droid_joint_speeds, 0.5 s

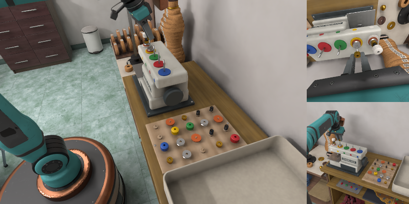R joints -2 -11 105 -4 66 10, 621 11 238, 34 -4 -94, 12 99 0, 18. Camera 300 -634 530, 32 67 -67, 87 -49 -8

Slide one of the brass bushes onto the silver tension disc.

[0.00, 0.00, 0.06, 0.00, -0.06, 0.01, 1.00]
